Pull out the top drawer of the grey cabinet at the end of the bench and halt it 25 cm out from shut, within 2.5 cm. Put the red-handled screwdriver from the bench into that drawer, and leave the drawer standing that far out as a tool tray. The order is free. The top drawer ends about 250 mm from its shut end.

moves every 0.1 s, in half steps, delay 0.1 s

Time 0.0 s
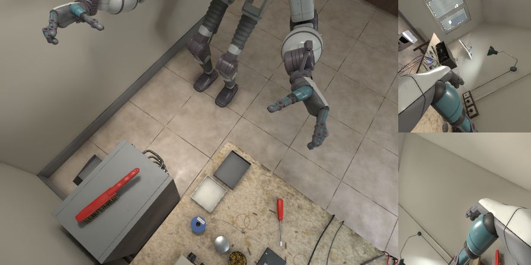C568 R408659402556482419418473450119t521486652i530630654m506630655e458727542 L569659320431491428428498569119t521513652i530370654m506370654e625721468

hold
Li499500500m500502500
Li497500500m500524498
Li494500500m500554482
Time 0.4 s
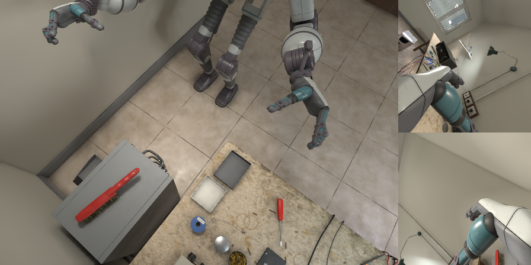C568 R408659402556482419418473450119t521486652i530630654m506630655e458727542 L569659320431491428428498569119t521514652i529370654m506371654e625721468

Li493500499m502568454
Lm503550448
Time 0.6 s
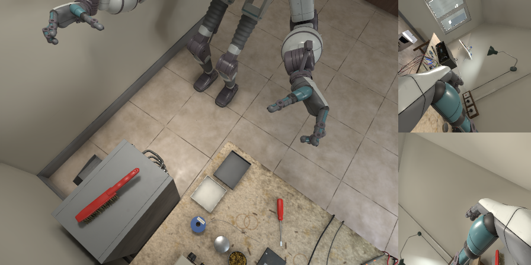C568 R408659402556482419418473450119t521486652i530630654m506630655e458727542 L569659320431491428428498569103t521514652i526371653m505409646e625721468

Lm502523461
hold
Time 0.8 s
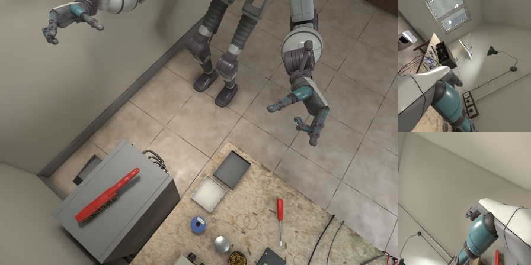C568 R408659402556482419418473450119t521486652i530630654m506630655e458727542 L569659320431491428428498569085t521514652i522374654m508443607e625721468

Lm500502492
Li499501500m500500494
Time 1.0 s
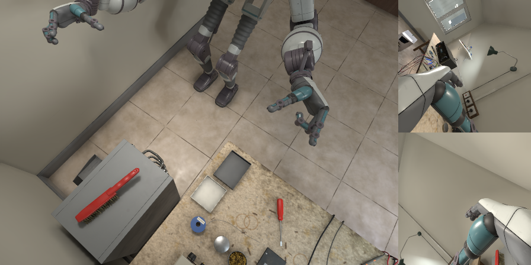C568 R408659402556482419418473450119t521486652i530630654m506630655e458727542 L569659320431491428428498569083t521514652i522375654m508445598e625721468

R506508497500500502500t500503501i500497501m500496500 L501504494502498500500t500497501i499504500
R515524490503502506500t500507501i500493501m500493500 L504510485504496497500t500493501i499507500
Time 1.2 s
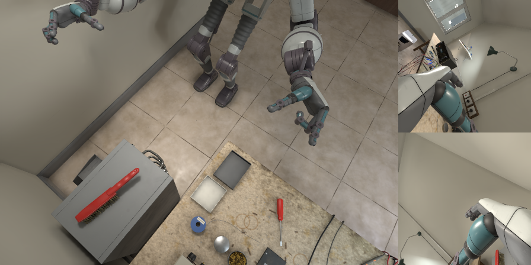C568 R408659402556482419418473450119t521486652i530630654m506630655e458727542 L569659320431491428428498569082t521514652i522377655m508445594e625721468

R528546480508504513500t500510501i500490501m500490500 L506520469509494495500t500490501i500507499
R541566472511506519500t500511501i500489500m500489500 L510530454513490492500t500489501i500507499
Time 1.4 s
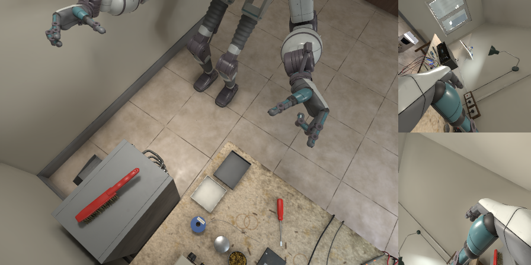C568 R410663401555485418418471450113t521491653i530624655m506625654e459728542 L569660318432493427427497568075t522509653i521382656m508445593e624721467

R550580467511506521500t500510500i500490500m500489500 L513536446517486492500t500490500i500507499
R552584465511506523500t500511500i500490500m500489500 L513538444517486492500t500490500i500508500e489506445
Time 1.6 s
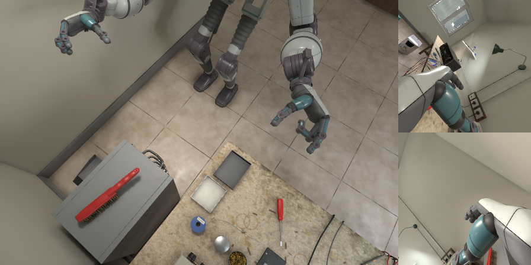C568 R415671397554492416420467451100t521498653i530617655m506618654e462728543 L570664312435499424424496565066t522502653i521387655m508445593e624721462

R550582465513506522500t500510500i500490500m500489500 L513536444517486492500t500489500i500510500e490504443
R552582467513506522500t500510500i500489500m500489500 L513536444517486492500t500489500i500511500e486504441
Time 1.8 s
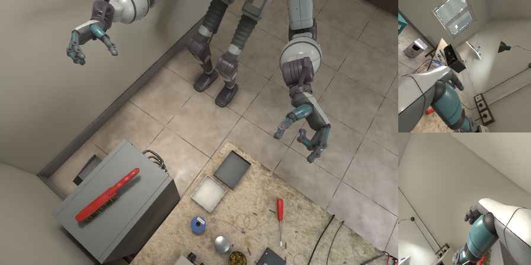C568 R419678394553498415421463451090t522503653i530613655m506613654e467729542 L572667307438504421421494561059t522498653i521391655m508445593e623722457

R552582467513506522500t500511500i500489500m500488500 L513536444519484489500t500489500i500511500e482504440
R552582465513506524500t500510500i500489500m500488500e523502505 L513536444519484489500t500490500i501511500e482502440
